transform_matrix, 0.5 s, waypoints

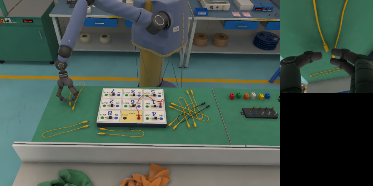R 17 -1083 38, 37 -22 -90, 74 65 15, 22, tips 0 -23 158, 15 22 160, -15 21 160. Base. Camera 1166 -1551 1194, -50 53 -68, 71 70 2
matrix: -0.559 0.742 0.370 0.017 0.726 0.653 -0.215 -1.083 -0.401 0.148 -0.904 0.038; gripper: 0.022; thumb: 0.000 -0.023 0.158; index: 0.015 0.022 0.160; middle: -0.015 0.021 0.160
base: 0.000 0.000 0.000

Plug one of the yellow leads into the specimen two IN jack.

matrix: -0.559 0.742 0.370 0.018 0.726 0.653 -0.215 -1.083 -0.401 0.149 -0.904 0.010; thumb: 0.000 -0.023 0.159; middle: -0.015 0.021 0.159
base: 0.000 0.000 0.001
